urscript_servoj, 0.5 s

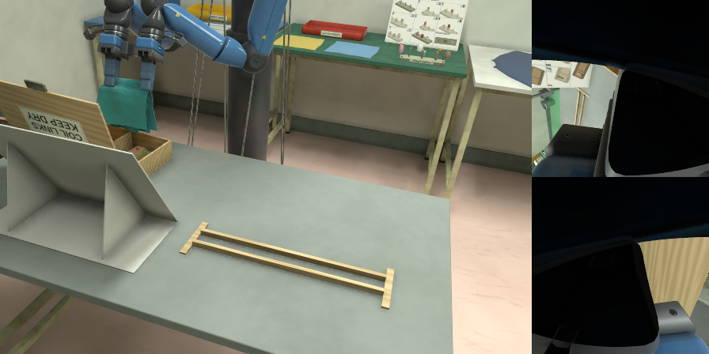R joints -11 -6 132 3 -98 -96, 455 -129 227, 45 15 -88, 84 27 47, 4. L joints -49 8 117 -28 -111 -35, 423 -28 228, 45 15 -88, -83 -29 -47, 4. Torso joints 765. Base. Camera 1356 805 672, -77 -37 -51, -46 89 5
servoj([-0.1969, -0.0961, 2.3048, 0.0582, -1.7185, -1.6687]) # right
rq_move(245) # right
servoj([-0.8512, 0.1356, 2.0392, -0.4847, -1.9297, -0.6142]) # left
rq_move(245) # left
set_torso([0.765])
set_base([0.000, 0.000, 0.0000])

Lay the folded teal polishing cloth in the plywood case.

servoj([-0.2057, -0.0899, 2.2973, 0.0511, -1.7184, -1.6620]) # right
rq_move(255) # right
servoj([-0.8426, 0.1322, 2.0415, -0.4789, -1.9232, -0.6267]) # left
rq_move(253) # left
set_base([-0.058, -0.043, -0.2196])
